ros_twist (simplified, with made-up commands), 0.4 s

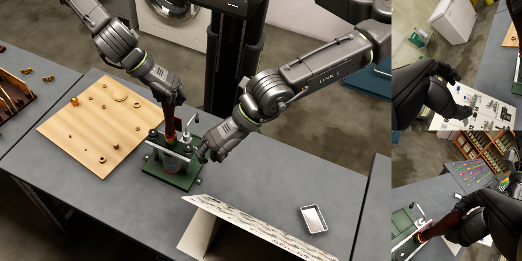R 488 38 345, -1 -1 -100, -30 95 -1, 28, tips 12 20 104, 20 61 105, 5 60 104, -8 34 52, -18 33 47. L 559 205 321, 0 0 -100, -76 64 0, 50, tips 12 -8 104, 20 -70 106, 5 -71 105, -8 -34 56, -18 -33 50. Base. Camera 964 341 985, -53 -25 -81, -45 89 2

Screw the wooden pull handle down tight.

right_twist: {linear: {x: -0.001, y: 0.000, z: 0.000}, angular: {x: -0.01, y: -0.01, z: -1.88}}
right_gripper: {position: 0.013}
right_thumb: {thumb_x: 0.000, thumb_y: 0.000, thumb_z: 0.000}
right_index: {index_x: 0.000, index_y: 0.000, index_z: 0.000}
right_middle: {middle_x: 0.000, middle_y: 0.000, middle_z: 0.000}
right_ring: {ring_x: 0.000, ring_y: 0.000, ring_z: -0.005}
right_little: {little_x: 0.001, little_y: 0.000, little_z: -0.006}
left_twist: {linear: {x: -0.001, y: 0.000, z: 0.001}, angular: {x: 0.00, y: 0.00, z: 0.00}}
left_gripper: {position: 0.050}
left_thumb: {thumb_x: 0.000, thumb_y: 0.000, thumb_z: 0.000}
left_index: {index_x: 0.000, index_y: 0.000, index_z: 0.000}
left_middle: {middle_x: 0.000, middle_y: 0.000, middle_z: 0.000}
left_ring: {ring_x: 0.000, ring_y: 0.000, ring_z: 0.000}
left_little: {little_x: 0.000, little_y: 0.000, little_z: 0.000}
cmd_vel: {linear: {x: 0.000, y: 0.000}, angular: {z: 0.000}}
